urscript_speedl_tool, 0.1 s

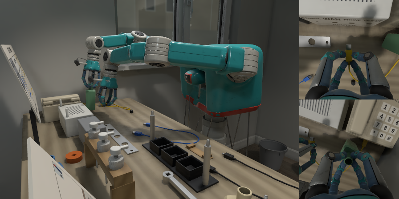R -303 205 1022, -13 98 -16, -9 15 98, 16, tips 0 -16 123, 14 0 123, 0 13 123, -15 0 123. L -207 271 920, -18 98 -12, -96 -15 22, 16, tips 0 17 123, 18 0 123, 0 -12 121, -12 0 121. Base. Camera 351, 0 27 96, 100 1 0

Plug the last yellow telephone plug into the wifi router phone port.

speedl(in_tool([0.000, 0.000, 0.000, 0.00, 0.00, 0.00]), a=5) # right
rq_move(254) # right
set_thumb([0.000, 0.000, 0.000]) # right
set_index([0.000, 0.000, 0.000]) # right
set_middle([0.000, 0.000, 0.000]) # right
set_ring([0.000, 0.000, 0.000]) # right
speedl(in_tool([0.011, 0.024, 0.113, -0.04, 0.00, 0.09]), a=5) # left
rq_move(253) # left
set_thumb([0.000, -0.010, 0.000]) # left
set_index([-0.010, 0.010, 0.000]) # left
set_middle([0.000, 0.010, -0.001]) # left
set_ring([0.000, 0.000, 0.000]) # left
set_base([0.000, 0.000, 0.00])
